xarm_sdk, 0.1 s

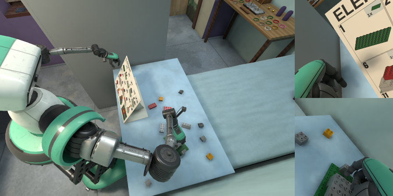R 349 -501 797, 0 0 -100, -42 -91 0, 51, tips 15 2 124, 15 92 125, 6 44 74, -10 40 66, -22 39 60. L 606 200 868, 0 0 -100, -88 47 0, 14, tips 15 -27 124, 15 -67 125, 7 -43 74, -10 -40 66, -21 -39 60. Base. Camera 39 -489 1697, 44 30 -85, 53 -85 -3
right.set_servo_cartesian([348.9, -500.9, 796.9, -180.0, 0.1, -24.6])
right.set_gripper_position(450)
right.move_thumb(15.3, 1.8, 124.0)
right.move_index(14.9, 91.5, 125.3)
right.move_middle(6.2, 43.7, 74.1)
right.move_ring(-10.1, 40.3, 66.0)
right.move_little(-21.5, 39.2, 59.6)
left.set_servo_cartesian([606.4, 199.8, 867.9, 179.8, 0.1, -118.1])
left.set_gripper_position(121)
left.move_thumb(15.0, -26.6, 124.3)
left.move_index(15.1, -67.1, 125.1)
left.move_middle(6.5, -43.5, 73.7)
left.move_ring(-9.7, -40.3, 66.1)
left.move_little(-21.0, -38.9, 59.5)
base.move(0.0, 0.0, 0.0)

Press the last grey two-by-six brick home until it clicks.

right.set_servo_cartesian([348.5, -500.4, 796.8, -180.0, 0.1, -24.6])
right.move_thumb(15.3, 1.5, 123.9)
right.move_index(14.8, 91.3, 125.3)
right.move_middle(6.2, 43.2, 74.2)
right.move_ring(-9.6, 40.3, 66.1)
right.move_little(-21.2, 39.1, 59.9)
left.set_servo_cartesian([606.2, 199.9, 867.9, 179.8, 0.1, -118.1])
left.set_gripper_position(120)
left.move_thumb(15.1, -26.5, 124.3)
left.move_index(15.0, -67.3, 125.1)
left.move_middle(6.5, -43.6, 73.9)
left.move_ring(-9.8, -40.6, 65.4)
left.move_little(-21.2, -39.3, 59.2)
base.move(-0.1, 0.0, 0.0)
